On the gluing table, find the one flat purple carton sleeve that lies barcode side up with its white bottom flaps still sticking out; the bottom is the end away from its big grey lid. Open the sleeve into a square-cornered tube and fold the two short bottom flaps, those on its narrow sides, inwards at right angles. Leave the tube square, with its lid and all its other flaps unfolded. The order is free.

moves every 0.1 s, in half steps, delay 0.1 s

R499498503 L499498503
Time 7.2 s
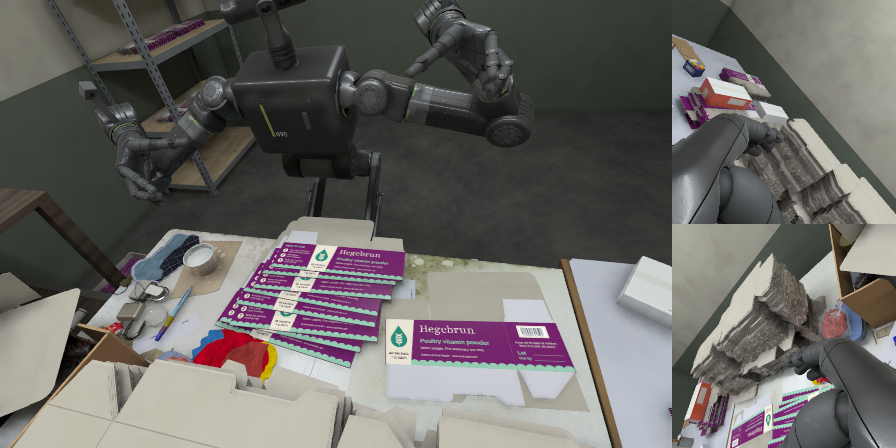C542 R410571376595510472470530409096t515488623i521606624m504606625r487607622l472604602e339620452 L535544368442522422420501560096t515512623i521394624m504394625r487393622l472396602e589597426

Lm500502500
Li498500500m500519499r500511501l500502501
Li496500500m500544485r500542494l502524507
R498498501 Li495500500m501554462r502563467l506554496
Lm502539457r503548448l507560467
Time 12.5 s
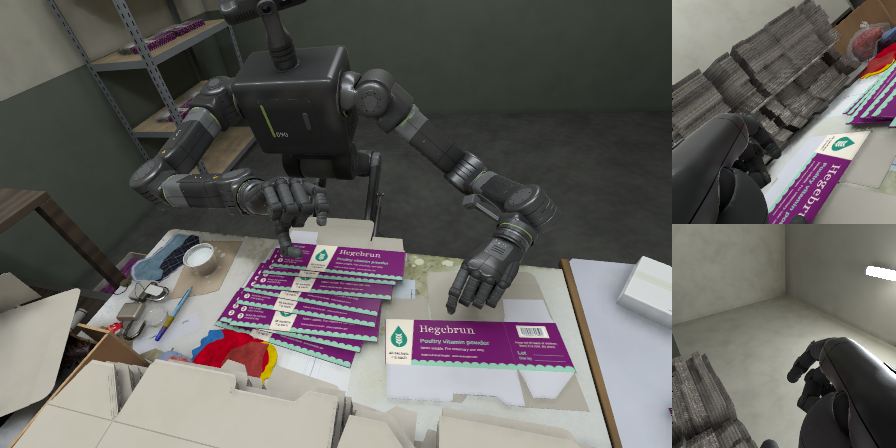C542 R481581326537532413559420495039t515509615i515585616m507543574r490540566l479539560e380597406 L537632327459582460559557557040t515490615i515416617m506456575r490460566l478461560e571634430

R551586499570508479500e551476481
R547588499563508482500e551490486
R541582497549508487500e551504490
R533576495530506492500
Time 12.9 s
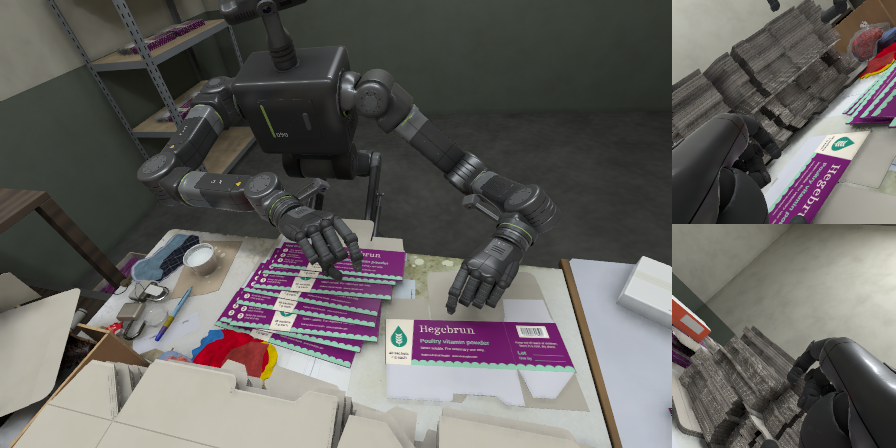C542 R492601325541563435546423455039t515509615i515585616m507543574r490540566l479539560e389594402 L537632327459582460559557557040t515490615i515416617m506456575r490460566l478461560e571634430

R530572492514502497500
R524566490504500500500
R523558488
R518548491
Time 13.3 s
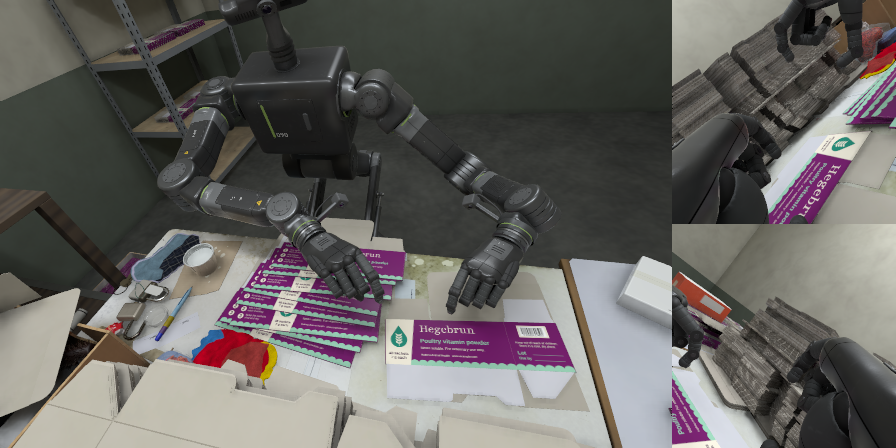C542 R498616323542571443542429443039t515509615i515585616m507543574r490540566l479539560e398600402 L537631327459582460559557557040t515490615i515416617m506456575r490460566l478461560e571634430

R513534496
R506518499
hold
R498498501
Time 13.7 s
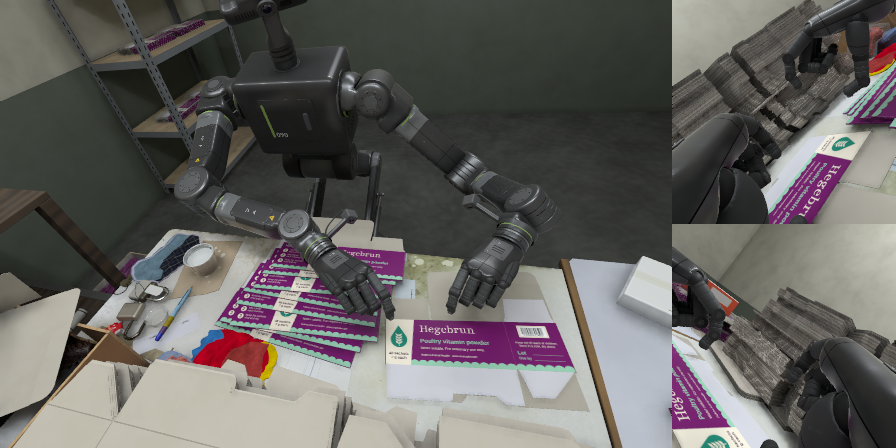C542 R502624322542571443543429443039t515509615i515585616m507543574r490540566l479539560e403607404 L537631327459582460559557557040t515490615i515416617m506456575r490460566l478461560e571634430

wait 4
R497494504 L499494503
L497492504
R497494504
hold
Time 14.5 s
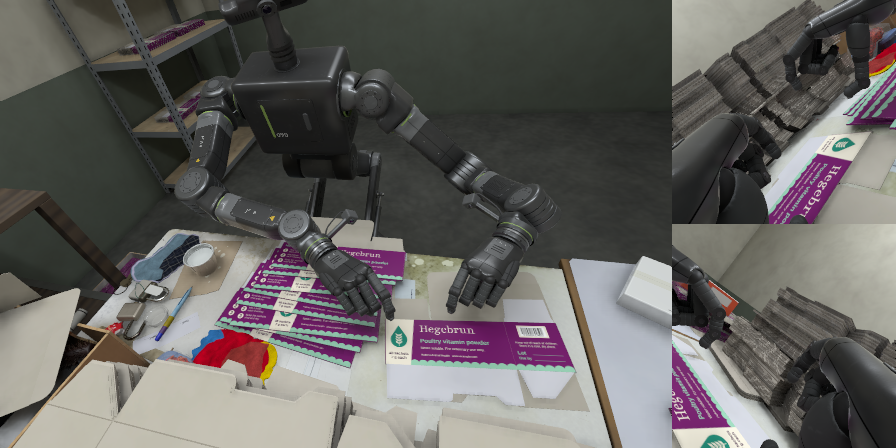C542 R501624322542571443542429444039t515509615i515585616m507543574r490540566l479539560e403607404 L537631328458582460559557557040t515490615i515416617m506456575r490460566l478461560e571634430

hold
hold
R501508502498492496500 L488518495500502500500
R504518503496482496500 L481536489
R503524501496476496500 L484538490
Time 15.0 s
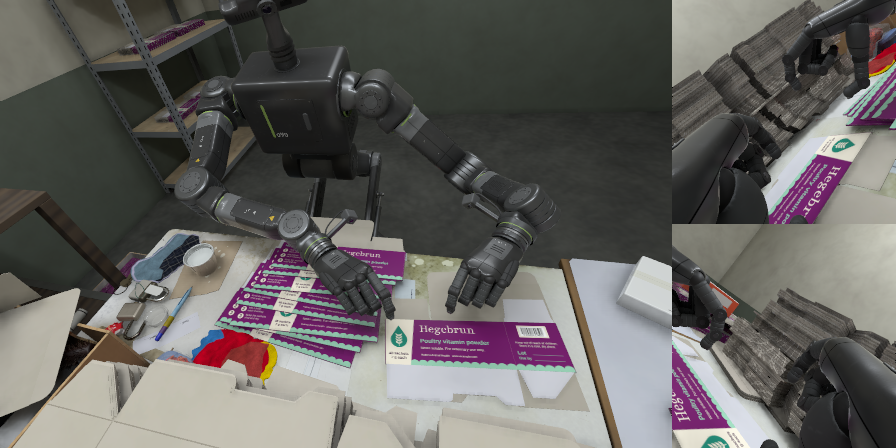C542 R502624322544570444543429445039t515509615i515585616m507543574r490540566l479539560e403607404 L536632327458582460559557556040t515490615i515416617m506456575r490460566l478461560e570635429

R503520501496476496500 L493522495
R502512504496484496500
L499502503
Lt499501500
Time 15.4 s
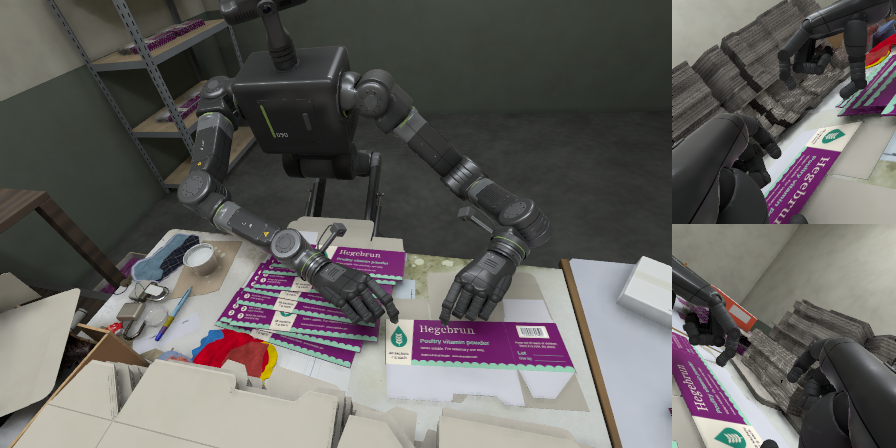C542 R503629322554567449548426454039t515509615i515585616m507543574r490540566l479539560e403610405 L535638325458582461560557556039t515490615i515416617m506456575r490460566l478461560e568637429

R498498501
Lt499503501
hold
L498500501
L496500493
L495500485t499504500
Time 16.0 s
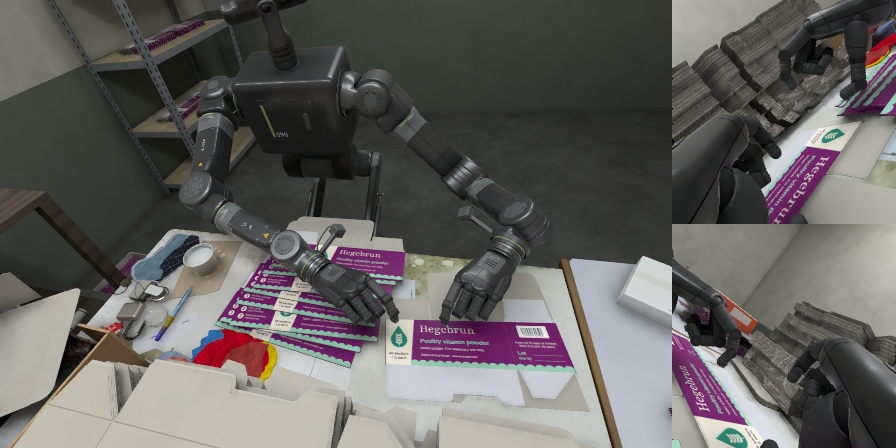C542 R503629322554567449548425454039t515509615i515585616m507543574r490540566l479539560e403611405 L535638326458582461560557556039t515489615i515416617m506456575r490460566l478461560e568637429

L496500482
L496500484
R499498498 L497498490
R499496494 L498496492
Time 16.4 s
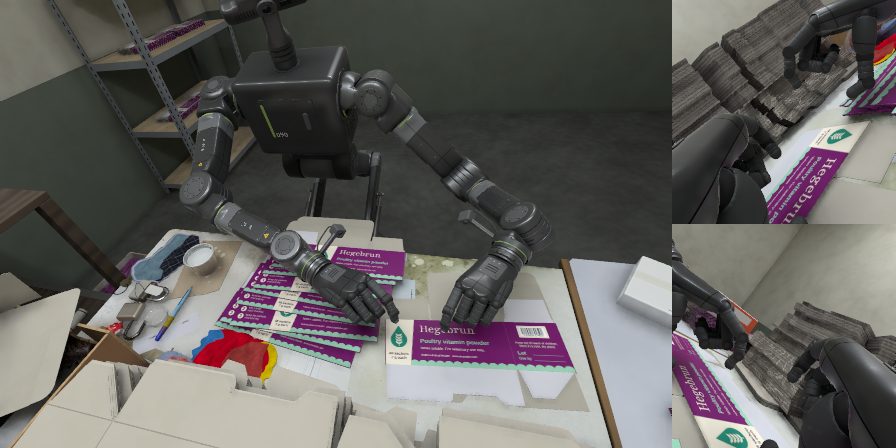C542 R503629322554567449548425454039t515509615i515585616m507543574r490540566l479539560e403611405 L534637322458582461560557556040t515491615i515416617m506456575r490460566l478461560e568636425

R499496489 L502494490
R499498485 L504492489
R500498487 L505490487t499500500
R499496489 L503490487t500499500
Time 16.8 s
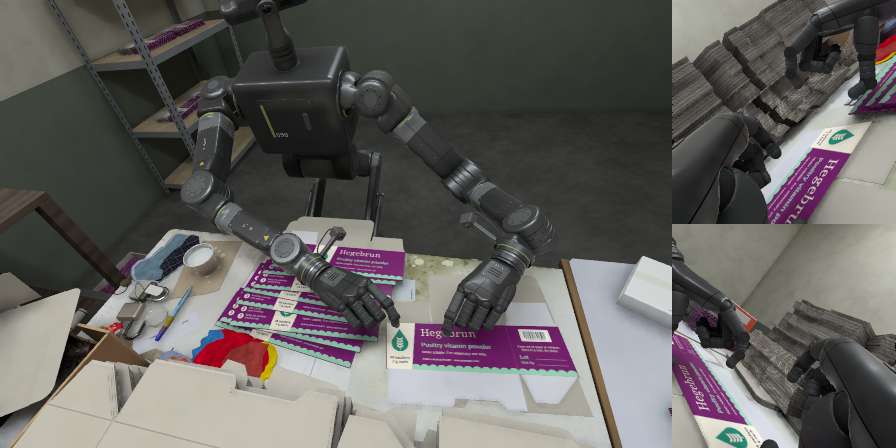C542 R503629319554567449548426454039t515509615i515585616m507543574r490540566l479539560e405610405 L534637320458582461560557556042t515493615i515416617m506456575r490460566l478461560e567635423

L501486493t500498500
L501480497
L500472500
L498468501
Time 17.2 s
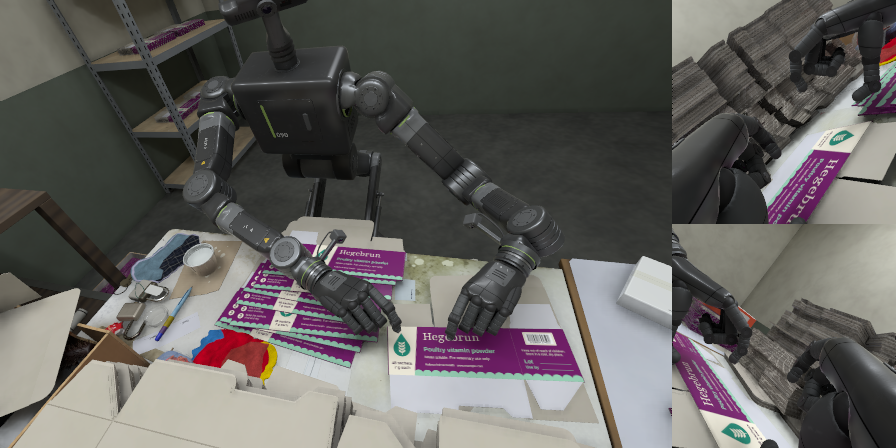C542 R503629318554567449548425454039t515509615i515585616m507543574r490540566l479539560e407609405 L535635318458582461560557556041t514491616i515416617m506456575r490460566l478461560e567634421

L498466501t501499500
L498466501
L498476501
hold
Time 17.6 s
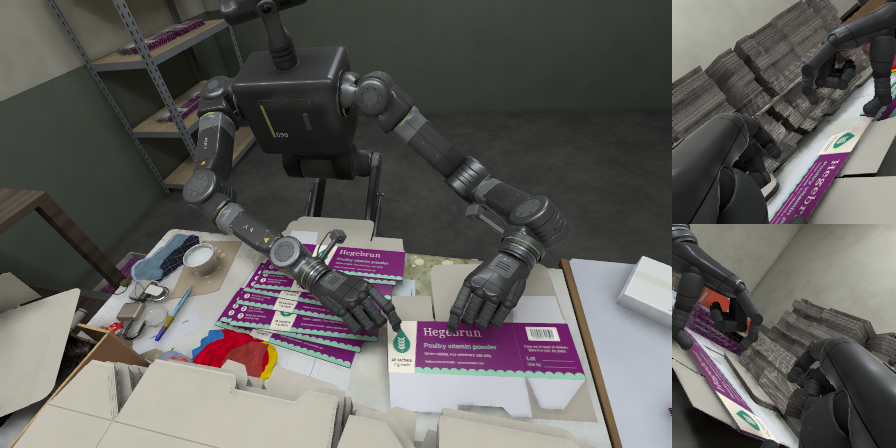C542 R503629318554567449548425454039t515509615i515585616m507543574r490540566l479539560e407609405 L535629317458582461560557556040t515491616i515416617m506456575r490460566l478461560e569631419

hold
hold
R509506496
R521512489
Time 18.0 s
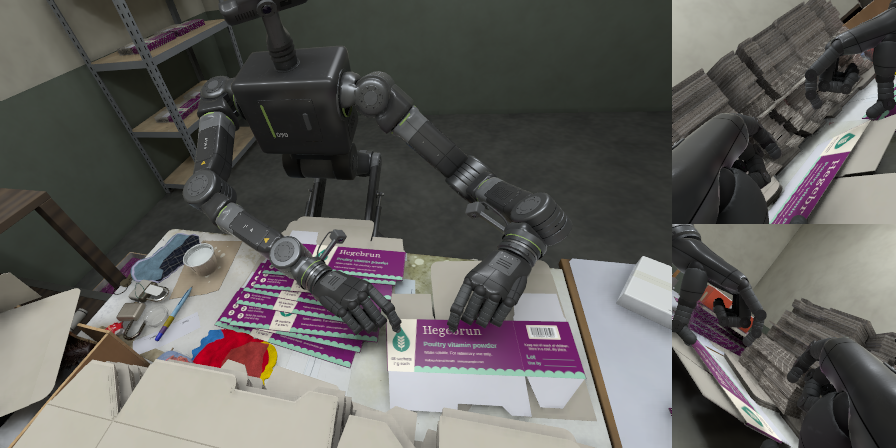C542 R503629318554567449548425454039t515509615i515585616m507543574r490540566l479539560e407609405 L535628317458582461560557556040t515490616i515416617m506456575r490460566l478461560e569631419

R530512492
R530502497
R529498499
R527498500 L499498503
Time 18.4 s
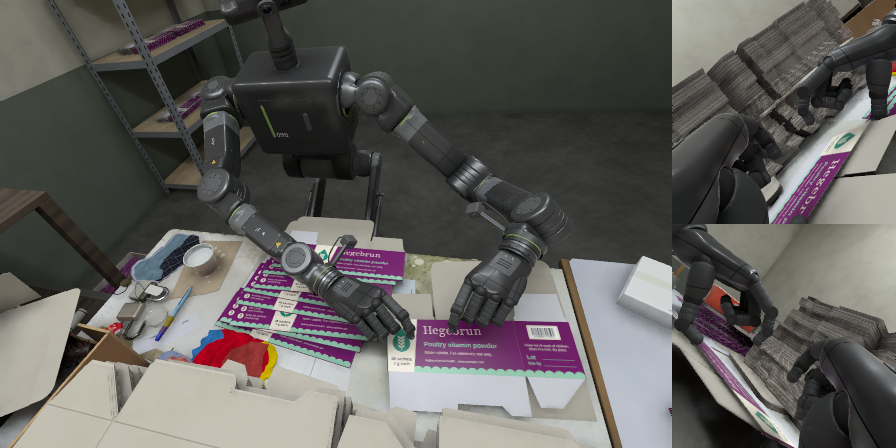C542 R509632316554567449548425454039t515509615i515585616m507543574r490540566l479539560e415610406 L535628317458582461560557556040t515490616i515416617m506456575r490460566l478461560e569631419

R519498502 L499510503
L500522504
L499526507
L500522509
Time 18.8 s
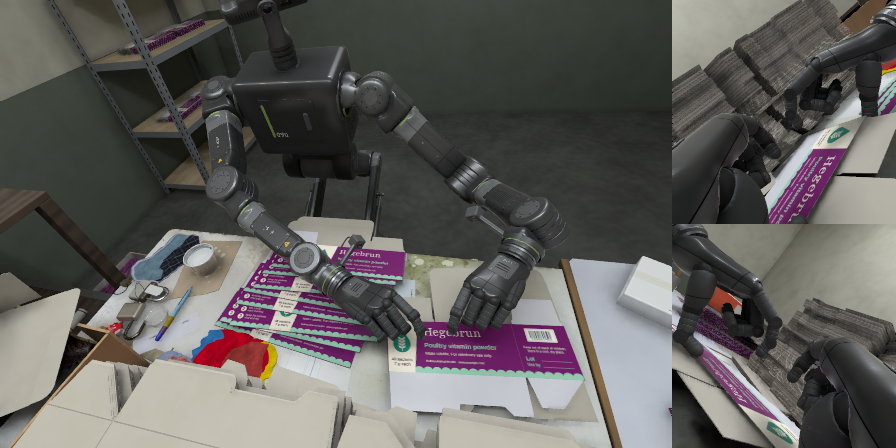C542 R512632315554567449548426454039t515509615i515585616m507543574r490540566l479539560e420609406 L535631317458582461559557556040t515490616i515416617m506456575r490460566l478461560e568632420

L504510516
L508500525500498500500
L512494534498488501500
L518492540495478503500
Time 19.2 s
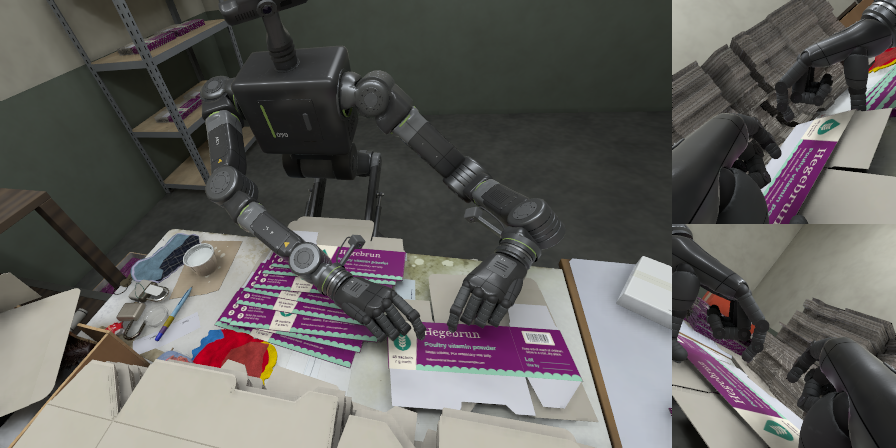C542 R512632315554567449548425454039t515509615i515585616m507543574r490540566l479539560e420609406 L536633321459582460559558557040t515490616i515416617m506456575r490460566l478461560e568634423

L519490542494472505500
L519490542494470505500
L513490536496472504500
L511492530496478502500
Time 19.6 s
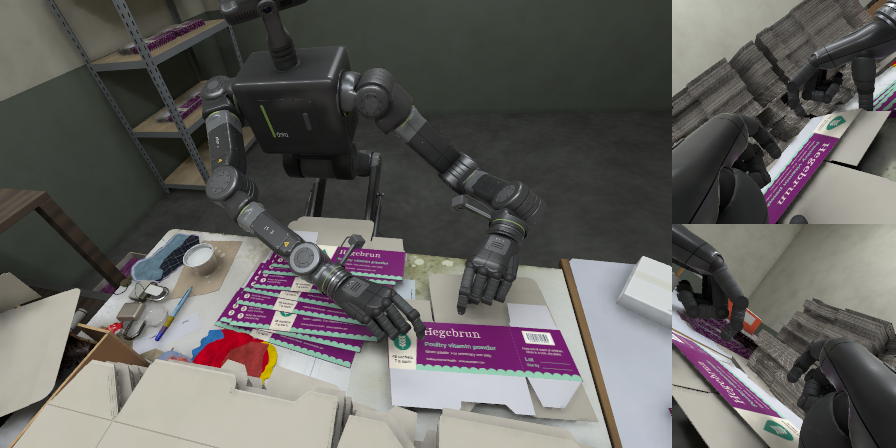C542 R512632315554567449548425454039t515509615i515585616m507543574r490540566l479539560e420609406 L541632329465579449545562565040t515490616i515416617m506456575r490460566l478461560e569639436

L506494517496488502500
L502498508498496501500
hold
hold
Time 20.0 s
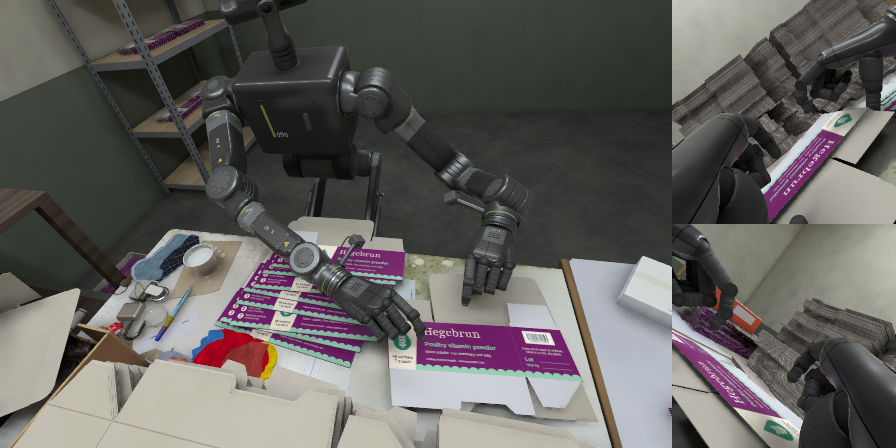C542 R512632315554567449548425454039t515509615i515585616m507543574r490540566l479539560e420609406 L542631331468577445539563567040t515490616i515416617m506456575r490460566l478461560e568641443

L498496501
Lt504498501i500497500m500500501
Lt529484502i501487501m499501515r500501504l501500501
Lt549463493i504463496m497471545r498491534l500500516
Lt549444477i507455488m497418542r493450554l492478540
Lt524435464i509460480m499400510r493406531l482436535
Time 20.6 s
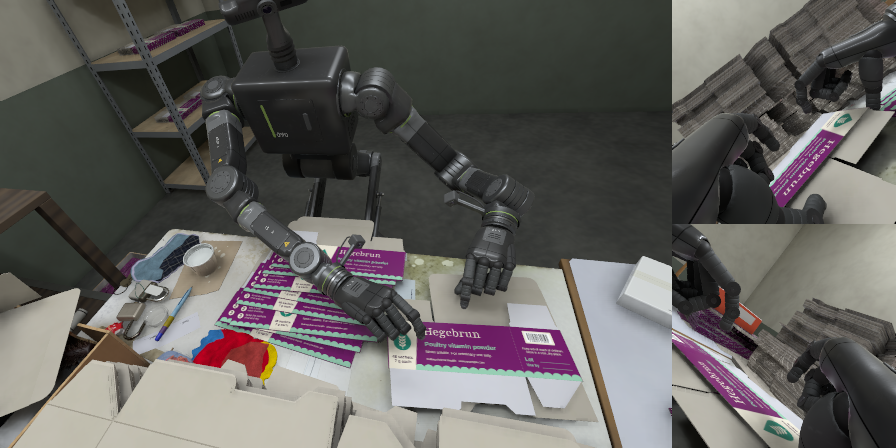C542 R512632315554567449548425454039t515509615i515585616m507543574r490540566l479539560e420609406 L542631331468578445539563567034t546475617i516397618m505454598r490461578l479462565e568641443

Lt491441464i508479485m501429484r495408493l482425509
Lt482464478i505491491m501471483l488446487
Lt487486492i500501501m501494495l497480488
Lt496505505i493522519m500521513r500505505l499496497
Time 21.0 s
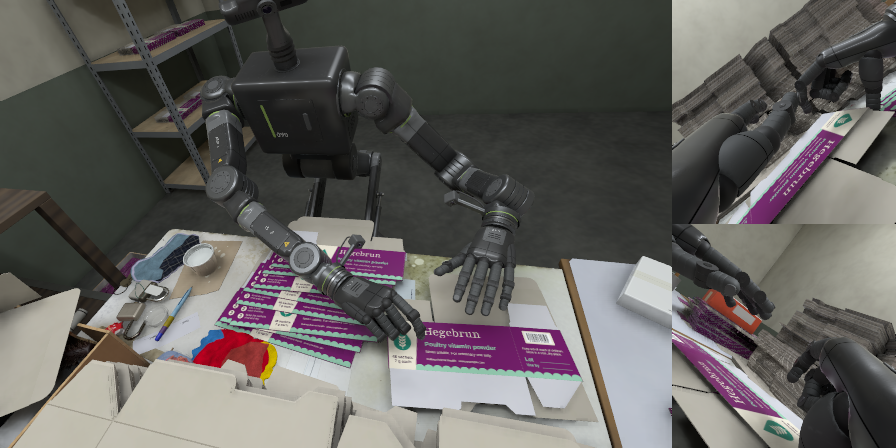C542 R512632315554567449548425454039t515509615i515585616m507543574r490540566l479539560e420609406 L542631331468577445539563567031t564401575i526358598m504353608r483360602l460387594e568641443

Lt494521512i490555530m499569515r502544521l502516509
Lt484535512i493580522m501595481r505588504l511558509
Lt472542502i498565507m502573454r506586464l517575479
Lt472536496i500535498m503530457r505551450l513552461
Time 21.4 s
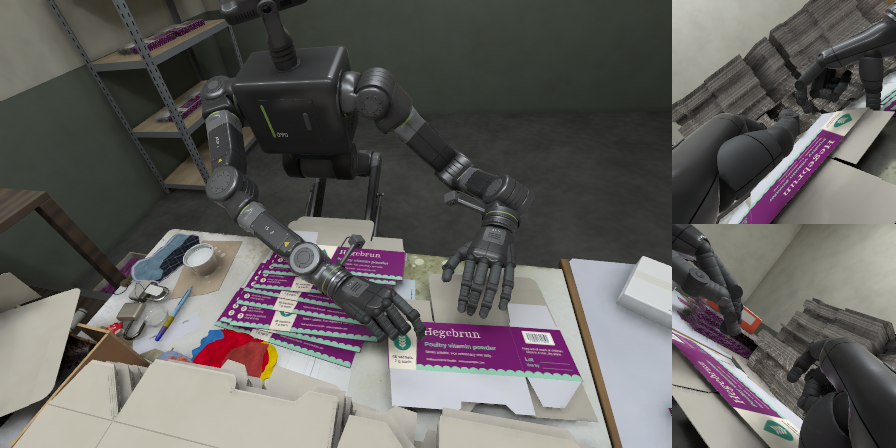C542 R512632315554567449548425454039t515509615i515585616m507543574r490540566l479539560e420609406 L542631331468578445539563567000t551418587i516412628m503426619r485410620l464408602e568641443

Lt481521494i501512498r502514468l509518467
Li500505499m500501494l503502488
Lt496503497i500503499m500500497r500500494l501500494
L496508502t498502499i500503499
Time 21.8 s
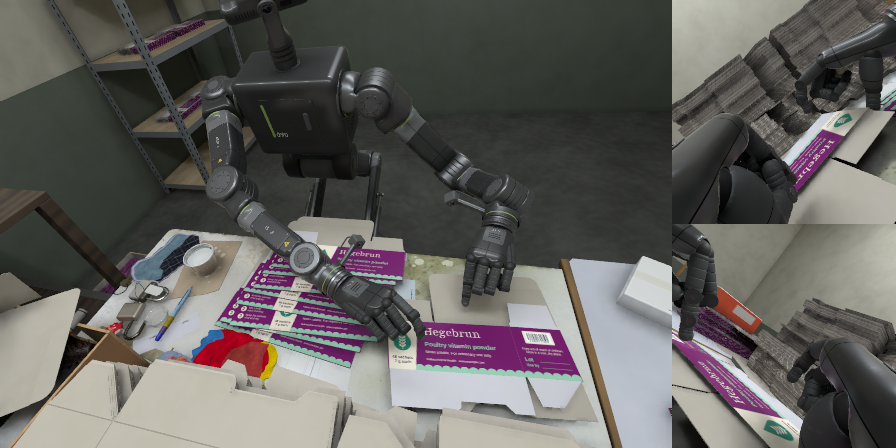C542 R512632315554567449548425454039t515509615i515585616m507543574r490540566l479539560e420609406 L542631331468577445539563567000t524453582i517448626m506456576r490461570l478462564e568641443

R498496501 L496530502500498500500t498502499i500503499
L496542502500496500500
L497538504
R501496502 L499528503
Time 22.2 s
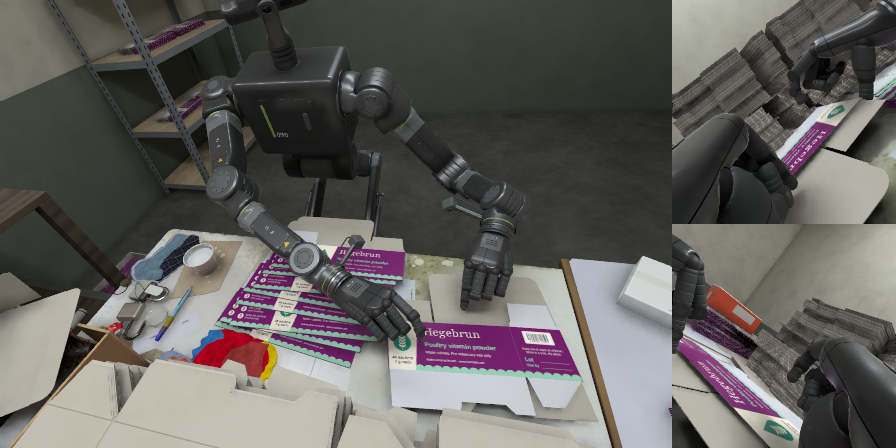C542 R512632315554567449548425454039t515509615i515585616m507543574r490540566l479539560e421609406 L542637331469578445538563568000t521455580i517452625m506456574r490460566l478461560e566643444

R504496503 L499524503i500502500
R504496503 L498516501
R504498503 L498508501i500501500
R502494508501500502500 L496504509
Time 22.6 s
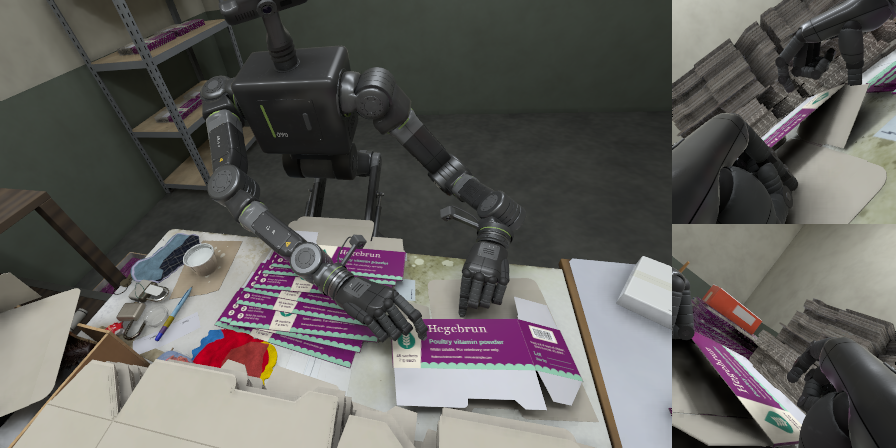C542 R513632315554567449548425454040t515509615i515585616m507543574r490540566l479539560e422609406 L542642331469577445538563568000t521456580i517452624m506456574r490460566l478461560e564645446

R504488521502498504500 L492504524
R504480531504498504500 L488502535
R505478538504496504500 L486500538
R505478538505496506500 L486500540
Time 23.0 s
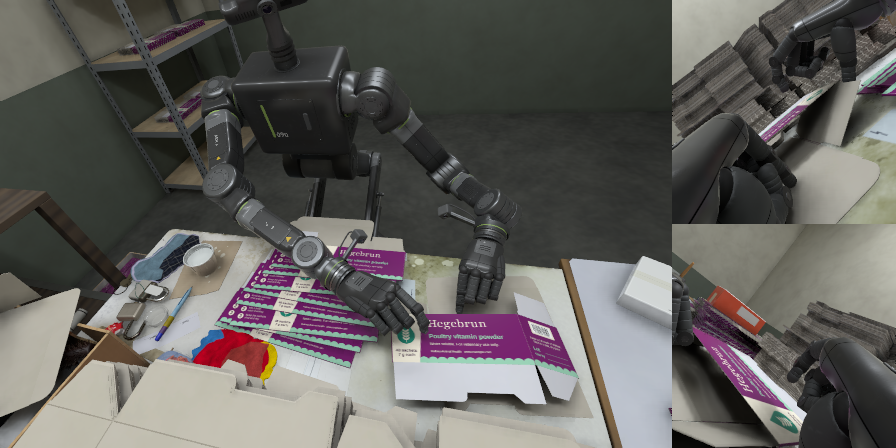C542 R514630318553568450550427453040t515509615i515585616m507543574r490540566l479539560e418607405 L541642334469577445538564567000t521456580i517448626m506456574r490460566l478461560e563646449

R505480538505496506500 L486500540
R507480537505498506500 L486500540i501505499
R506484535504498504500 L486500538
R511484535504496504500e496458491 L488500539i501507498
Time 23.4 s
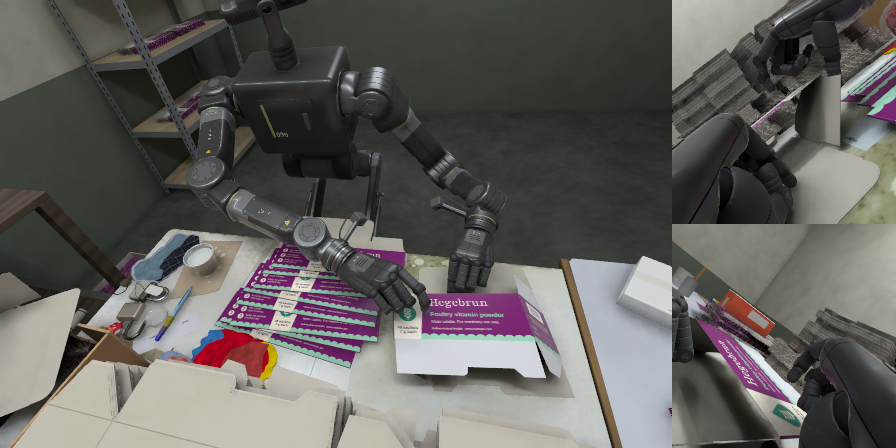C542 R515627326552572454554431452040t515509615i515585616m507543574r490540566l479539560e412600402 L538642342469577444538563567000t521456580i517449626m506456574r490460566l478461560e562647456

R515486535505496506500e501458493 L493502539i501506498
R520486530504498507500 L495502536i501506498
R524490526505498506500 L497502530
R524490517504496504500e524476499 L499502521i501507498
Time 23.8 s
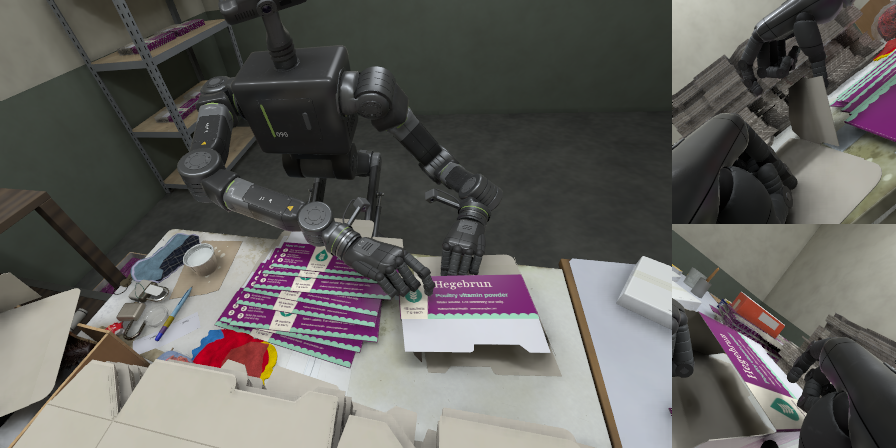C542 R518625332549576457557435451040t515509615i515585616m507543574r490540566l479539560e412593401 L537642349469577444538564567000t521456580i517450625m506456574r490460566l478461560e560647463

R524492508504496504500e531476500 L499502512
R519494502e528480502 Li501507498
R510494502501498502500e518486500
R501496502501500502500e507496501 Li501507497
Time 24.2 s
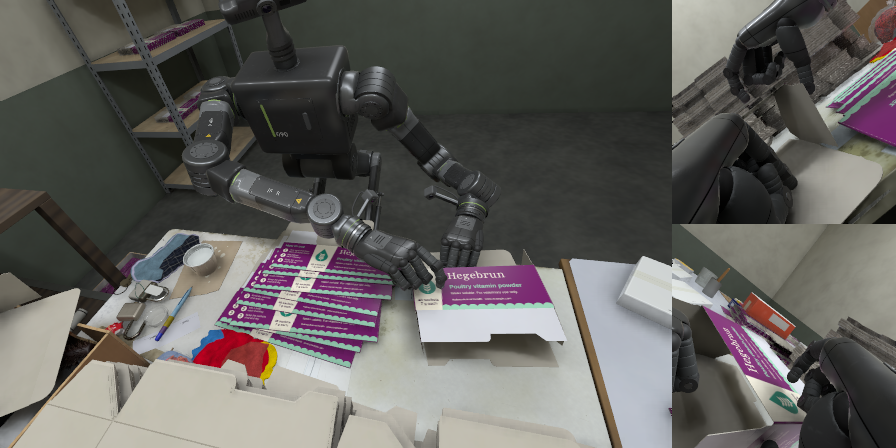C542 R523624334548578460561438450040t515509615i515585616m507543574r490540566l479539560e416588401 L537642351469577444538564567000t521456580i517451625m506456574r490460566l478461560e560647465

Re504500500 L497502504i501506498
Li501506498
hold
hold
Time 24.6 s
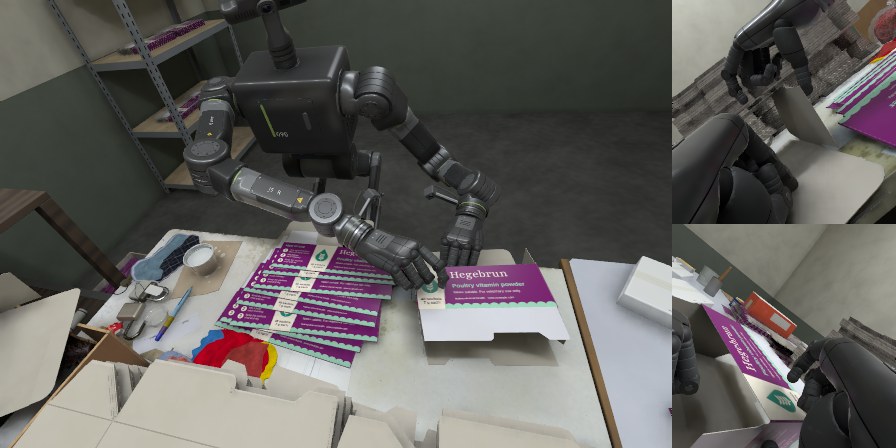C542 R523624334547579461561439450040t515509615i515585616m507543574r490540566l479539560e417588401 L537642351469577444538564567000t521456580i517452624m506456574r490460566l478461560e560647465

R499504503
R500510504 L499502503
R500516504 L499494503
R502514504e504526504 L499482503
L500470504
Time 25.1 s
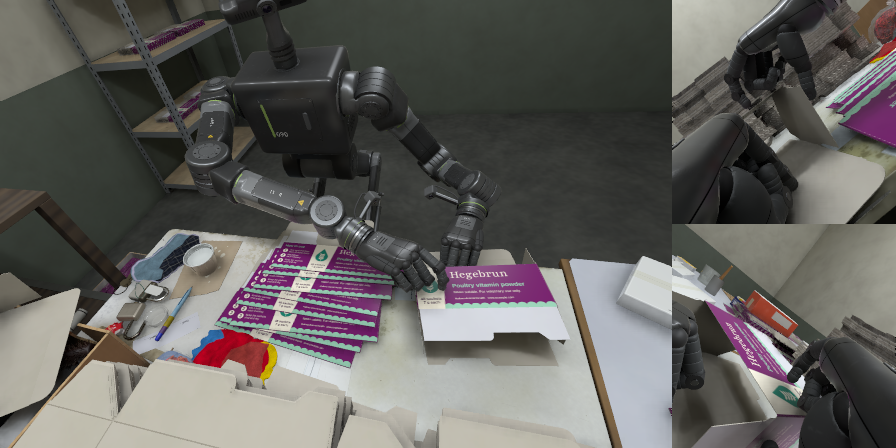C542 R524626334547579461561439450040t515509615i515585616m507543574r490540566l479539560e417590401 L537642351469577445538563567000t521456580i517453624m506456574r490460566l478461560e560647465

R500502504 L504456504501500502500i500501500
L517434503505496506500i500498501
L530412498510494511500
Rm499499501 L543400492514492515500i500498501
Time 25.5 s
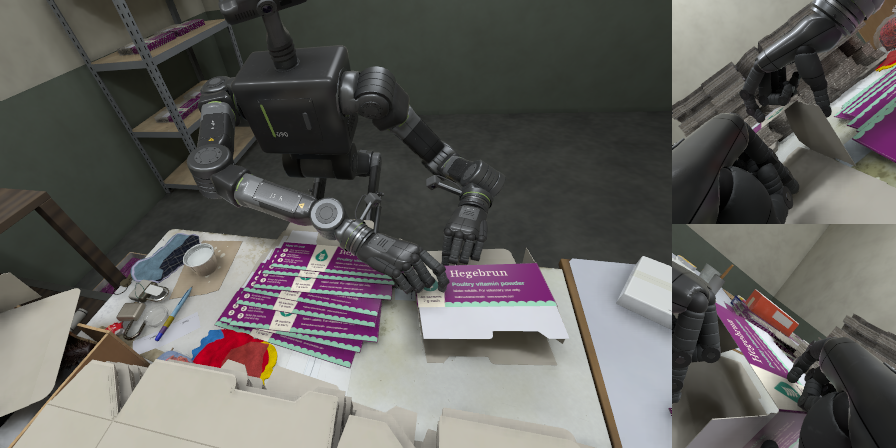C542 R524627334547579461561439450040t515509615i515585616m506544574r490540566l479539560e417592401 L539634352468578446536563569000t521456580i518455623m506456574r490460566l478461560e564644463

L551402486517490521500i499498501
R499502503 L559420475519488524500
Rm500499501 L565446465520488526500
L571470454522486527500
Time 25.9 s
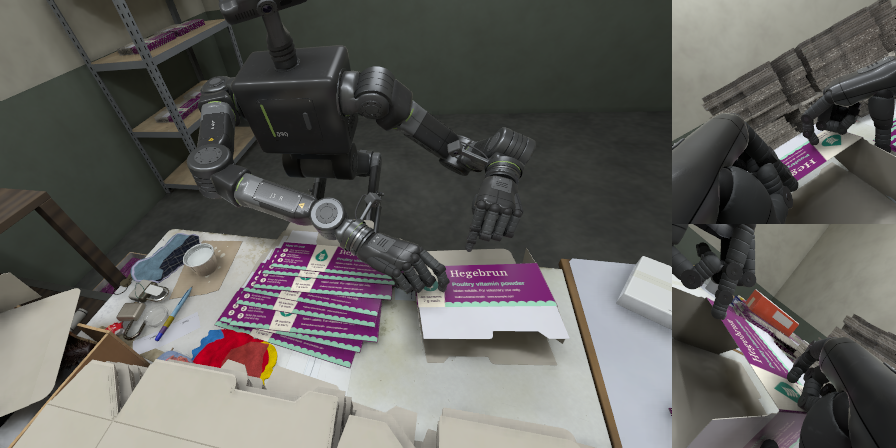C542 R524627334547579461561439450040t515509615i515585616m506544574r490540566l479539560e417592401 L549615349461579453523558578000t521456580i517453624m506456574r490460566l478461560e574635454

L577486444523486529500
Rm501499501 L578496441523486529500
L580498440523486529500
L576498442523484529500
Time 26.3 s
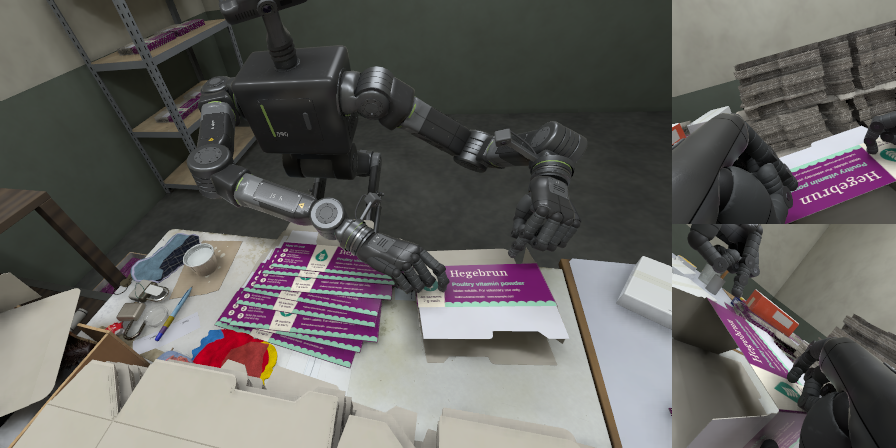C542 R524627334547579461561439450039t515509615i515585616m506544574r490540566l479539560e417592401 L564612338449577461504547588000t521456580i517452625m506456574r490460566l478461560e581626444

L574500441523484529500
Rm500499501 L558512442522484527500
L540526442522484527500
L521542443524484526500
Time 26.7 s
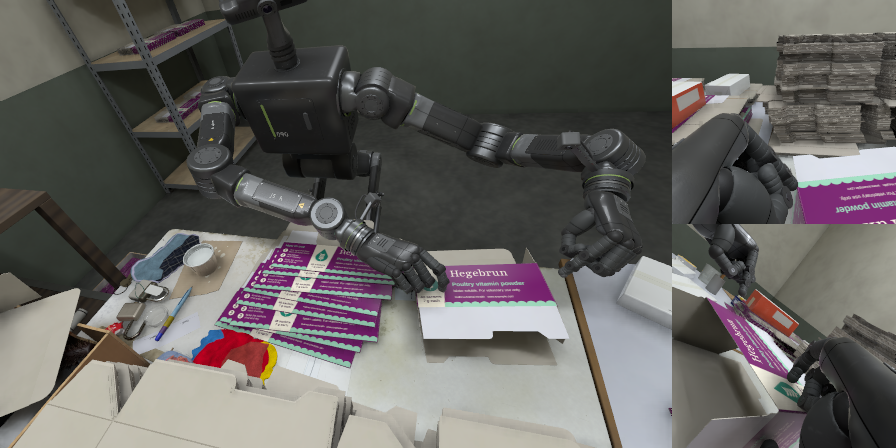C542 R524626334547579461561439450039t515509615i515585616m507544574r490540566l479539560e417592401 L578612326437571468487531594000t521456580i517452625m506456574r490460566l478461560e584616433

L504550445522486527500
L494556452519488524500
L488556463515490517500
L488546479509494509500
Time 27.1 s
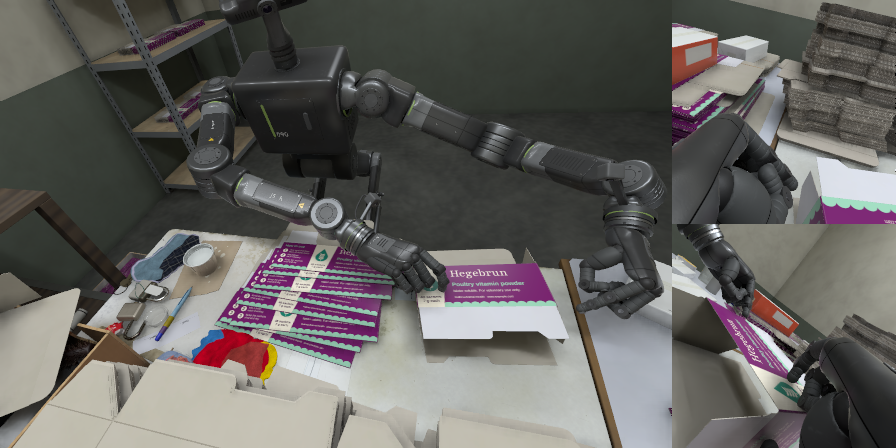C542 R524626334547579461561439450039t515509615i515585616m506543574r490540566l479539560e417592401 L580622315427562472474512596000t521456580i517452625m506456574r490460566l478461560e583612423

Rm499499501 L489530492502496504500
L493514499
hold
hold
